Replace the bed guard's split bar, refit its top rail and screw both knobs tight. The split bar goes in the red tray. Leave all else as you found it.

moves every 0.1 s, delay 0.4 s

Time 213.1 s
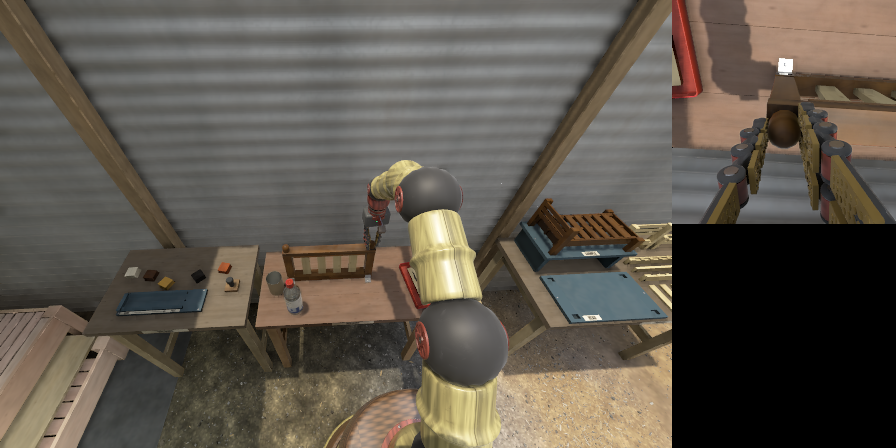C547 R533714420500600499400500493026e537581336

R500499500501558501500
R501499500501557501500
R501499500501557501500
R501499500501558501500
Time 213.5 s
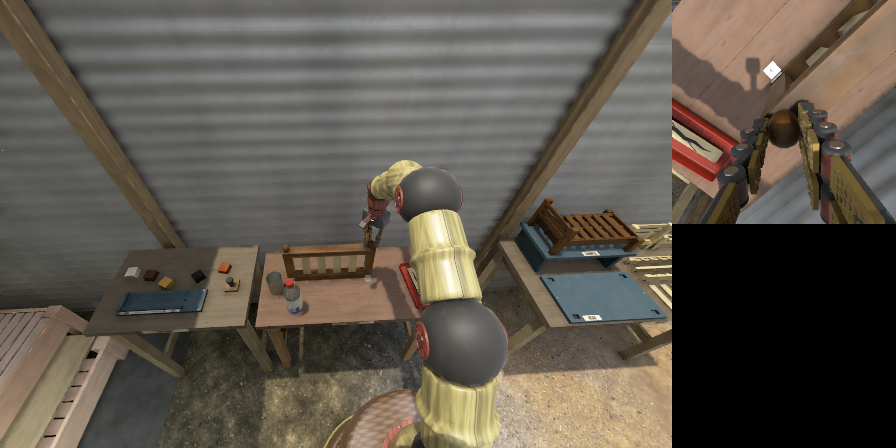C547 R533714419500600499429501570026e537581336

R501499500501558500500
R501499500501558500500
R501499500501558500500
R501499500501556500500
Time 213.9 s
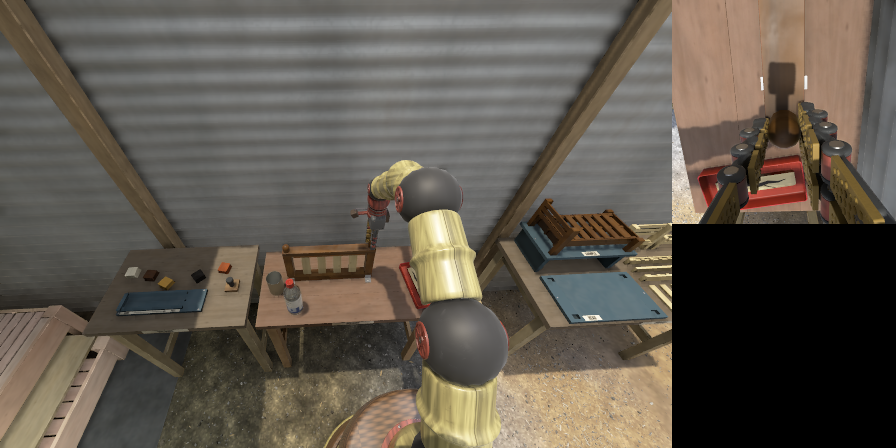C547 R533714420500600499503501600026e537581336

R501499499501547500500
R501499499501535500511
R501499499500519500500
hold
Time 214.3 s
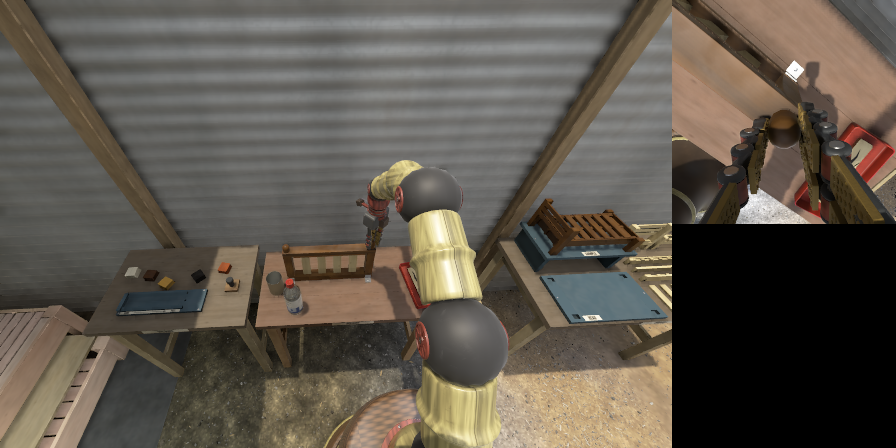C547 R533714420500600499577500564026e537581336

R501499499501500500500
R500499499501497500500
R500498499500491500500
R500498499500482500500
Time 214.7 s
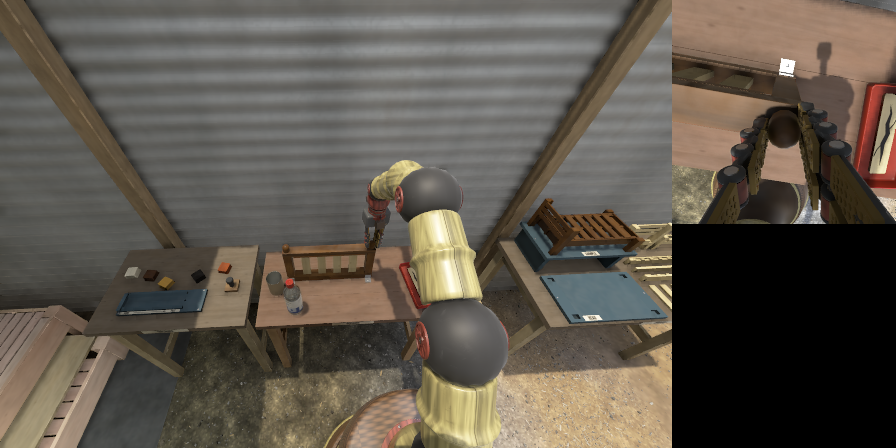C547 R533714420500600499596500527026e537581336

R501498499500466500500
R501498498500451500500
R501498499500444500500
R500498499500442500500
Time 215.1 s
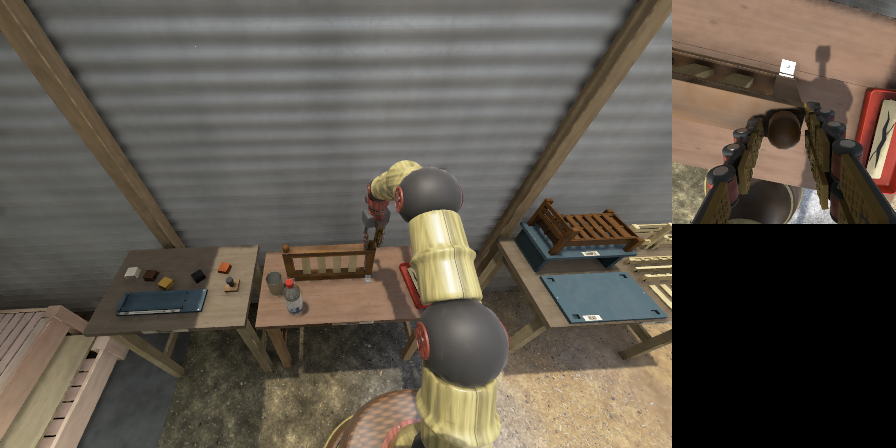C547 R532714420500600500593500536037e537581336

R500498499500442500500
R500498499501442500500
R501499499501443500500
R501499499500443499500
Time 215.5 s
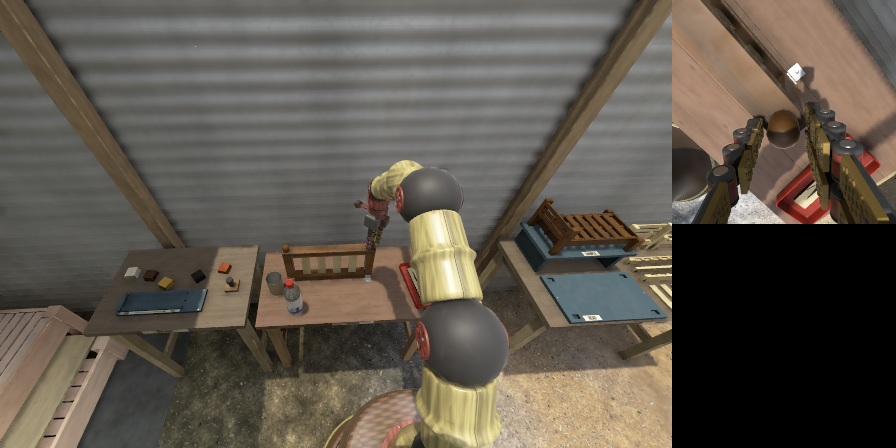C547 R533714420500600500549500587037e537581336

R501498499500442499500
R500498499500442500500
R500498499500443500500
R501498499500443500500
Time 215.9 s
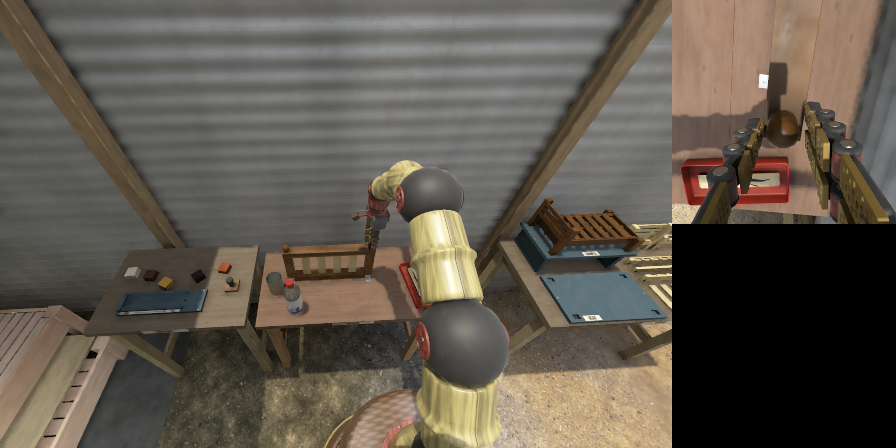C547 R533714419500600500468500595037e537581335

R501498499501442500500
R501499499501442500500
R500499499500442499500
R500498499500442499500
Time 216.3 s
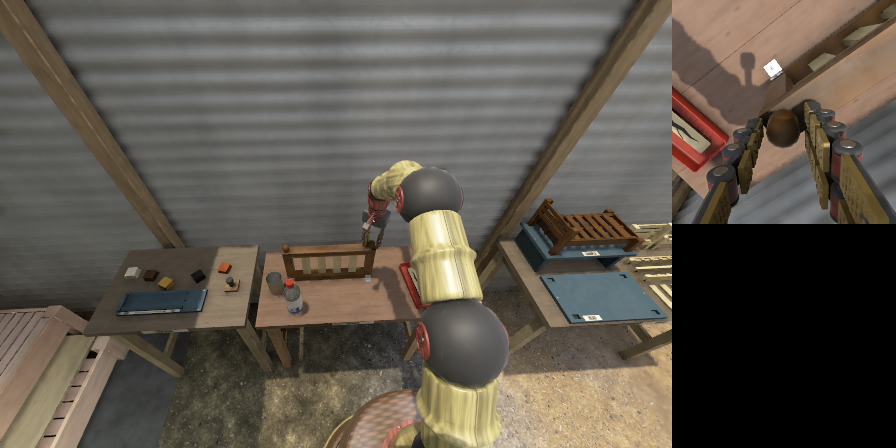C547 R533714419500600500409500540037e537581336

R500498499500443499500
R501498499501443500500
R500498499501442500500
R501498499500442500500
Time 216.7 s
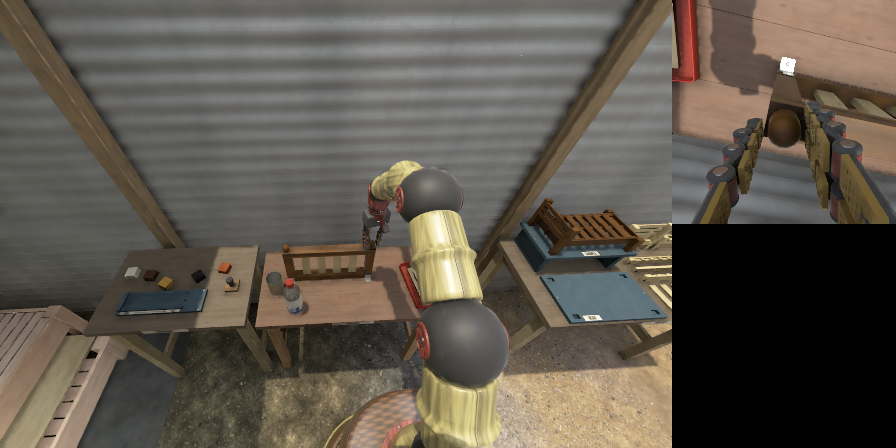C547 R532714420500600500409500459037e537581336

R500498499500442499500
R500499499500443499500
R500498499501443500500
R501498499500442500500
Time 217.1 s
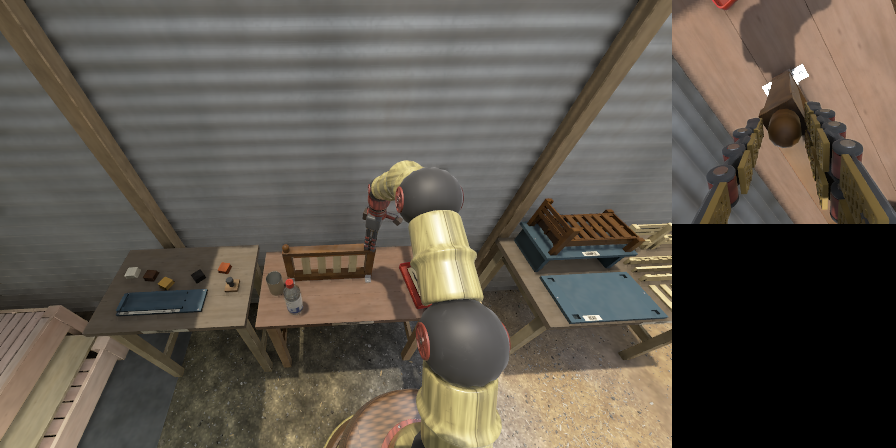C547 R532714419500600500469500405037e537581335

R501498499500442500500
R500499499500444500500
R500498499501451500500
R501498499501461500480
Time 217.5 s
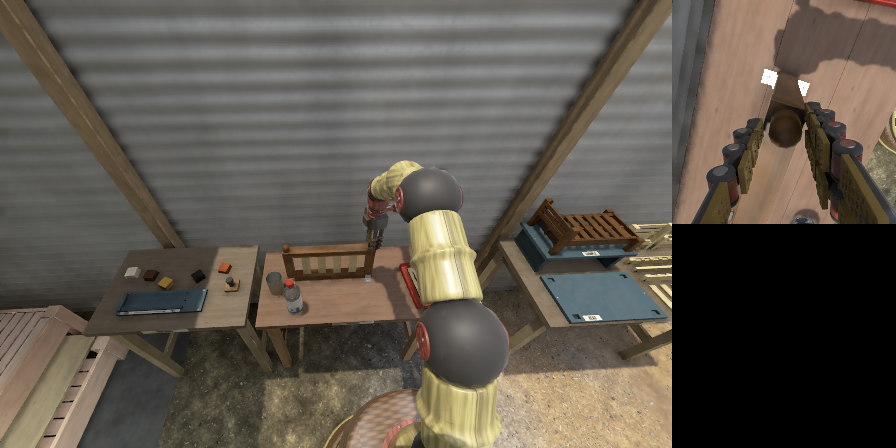C547 R533714419500600500549500413037e537581335

R501498498500477500500
R501498499500491500500
R500498499500498500500
hold
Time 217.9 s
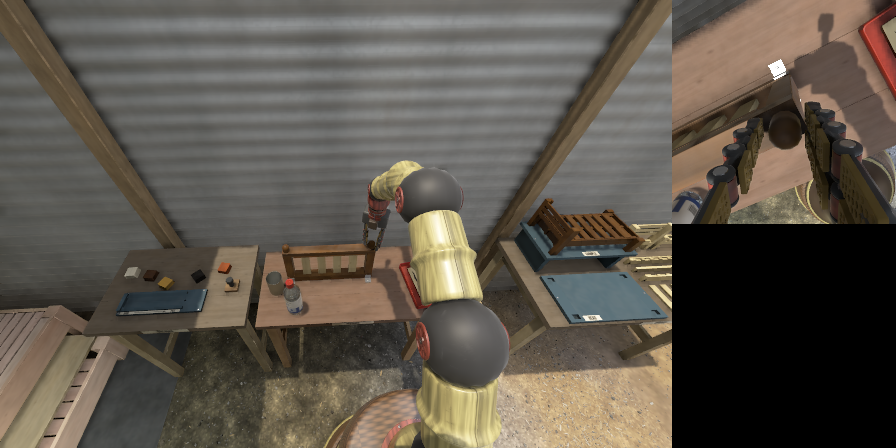C547 R533714419500600500596500471037e537581335

hold
hold
hold
hold
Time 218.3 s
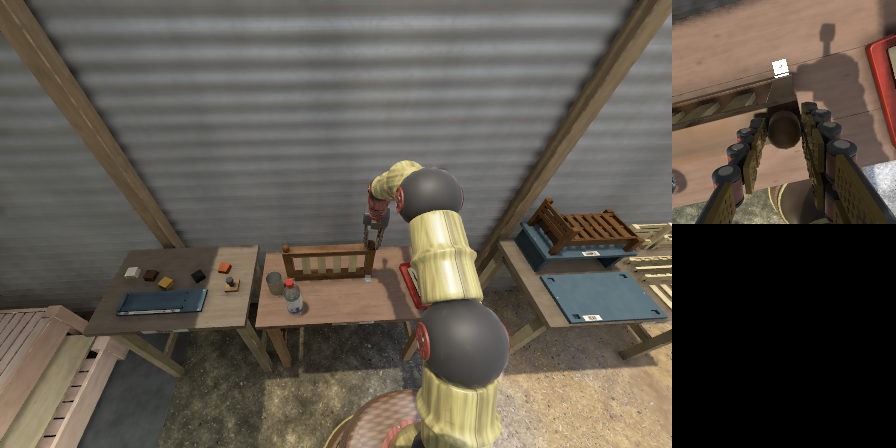C547 R533714419500600500599500485028e537581335

hold
hold
R501498498
hold
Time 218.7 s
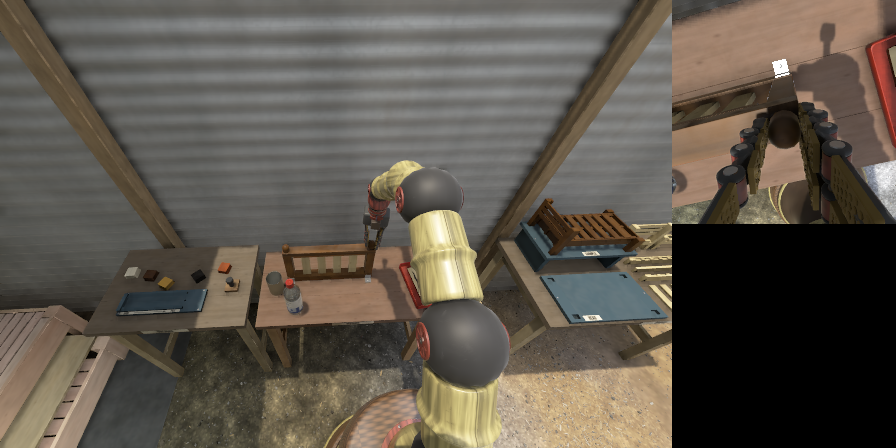C547 R533714419500600500599500484027e537581335

hold
R501498498500511500500
R501498498500525500500
R501498498500540500500
R501498498500551500500
R501498498500557500500
R501498498500559501500
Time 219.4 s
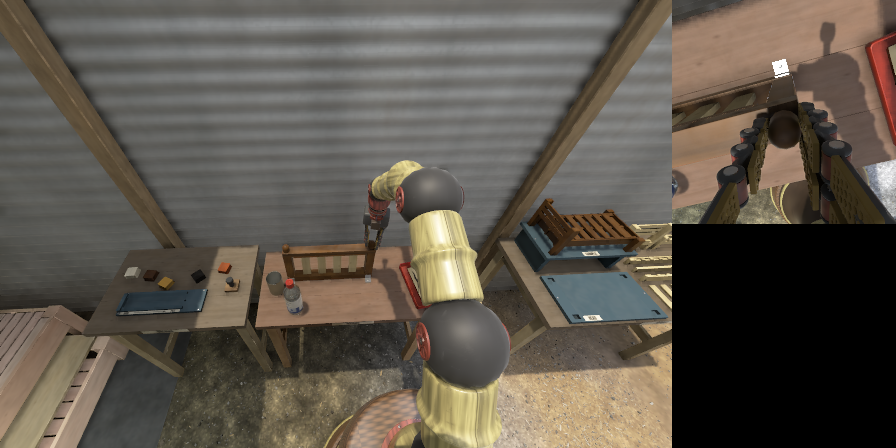C547 R533714419500600500598500479026e537581335

R500498498500559501500
R500498498500558501500
R500498498500558501500
R500498499500559501500
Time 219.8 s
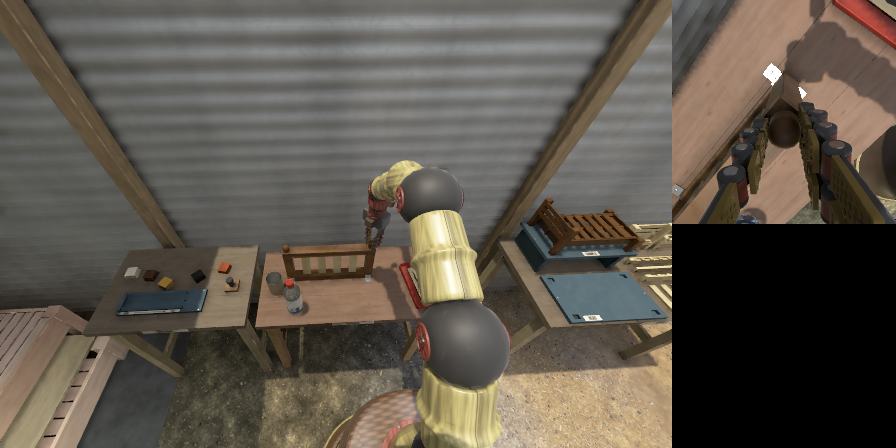C547 R533714419500600500564500423026e537580335

R500498499500558501500
R500498499500558501500
R500498499500558501500
R500498499500558501500
